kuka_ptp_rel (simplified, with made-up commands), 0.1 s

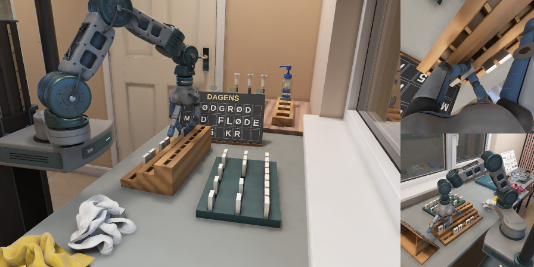R joints 42 -95 27 98 -2 55 -120, 420 215 96, -2 0 -100, -100 9 2, 6, tips 0 -12 157, 126 0 136, 0 13 159, -126 0 136. Torso joints 524. Base. Camera 718 -806 449, -21 92 -33, 97 23 1

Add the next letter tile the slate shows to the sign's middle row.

PTP_REL {A1 -0.05, A2 -0.05, A3 -0.34, A4 0.01, A5 -0.01, A6 0.32, A7 0.11}
GRIP(6.3)
SET_middle({middle_x 0.0, middle_y 1.2, middle_z 0.5})
